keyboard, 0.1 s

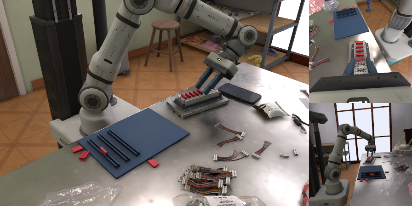R 170 461 850, -62 70 -36, -50 0 86, 34. Camera 1271, 1 52 85, 100 -1 0

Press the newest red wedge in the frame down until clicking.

> r5 s2
